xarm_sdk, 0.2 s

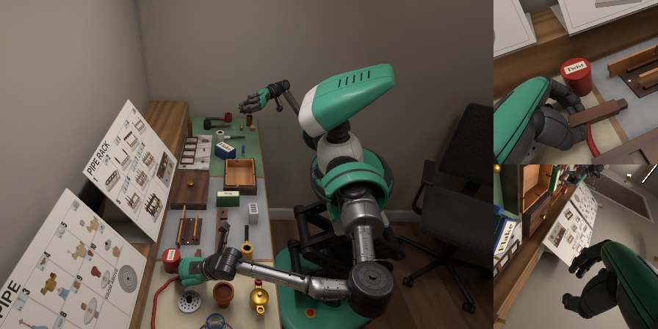R 417 -380 220, 97 4 -25, -3 100 5, 32, tips 15 23 124, 23 70 125, 7 70 125, -10 40 66, -21 39 60. L 556 322 18, -1 -42 -91, -100 3 -1, 20, tips 15 -29 124, 24 -63 126, 7 -64 126, -10 -40 66, -21 -39 60. Base. Camera 452 928 867, -4 -81 -59, -100 2 5
right.set_servo_cartesian([416.6, -379.8, 219.9, 168.3, 75.5, 170.5])
right.set_gripper_position(280)
right.move_thumb(14.5, 23.3, 124.2)
right.move_index(23.4, 70.2, 125.0)
right.move_middle(6.5, 69.6, 124.8)
right.move_ring(-9.9, 40.3, 65.7)
right.move_little(-21.5, 38.7, 59.8)
left.set_servo_cartesian([555.6, 321.9, 18.4, -179.5, -24.9, -92.1])
left.set_gripper_position(173)
left.move_thumb(15.1, -29.1, 124.2)
left.move_index(23.8, -63.4, 125.6)
left.move_middle(6.7, -63.9, 125.5)
left.move_ring(-9.9, -39.8, 66.2)
left.move_little(-21.3, -39.0, 59.6)
base.move(0.0, 0.0, 0.0)

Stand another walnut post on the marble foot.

right.set_servo_cartesian([416.8, -379.7, 220.2, 168.3, 75.5, 170.5])
right.set_gripper_position(278)
right.move_thumb(14.7, 23.4, 124.3)
right.move_index(23.4, 70.2, 124.9)
right.move_middle(6.5, 69.7, 124.7)
right.move_ring(-9.9, 41.1, 64.9)
right.move_little(-21.3, 38.7, 59.8)
left.set_servo_cartesian([554.7, 322.0, 16.2, -179.8, -24.9, -92.0])
left.set_gripper_position(22)
left.move_thumb(15.1, -33.1, 124.2)
left.move_index(23.8, -57.4, 125.6)
left.move_middle(6.7, -57.9, 125.6)
left.move_ring(-10.1, -39.8, 66.7)
left.move_little(-21.0, -39.0, 59.4)
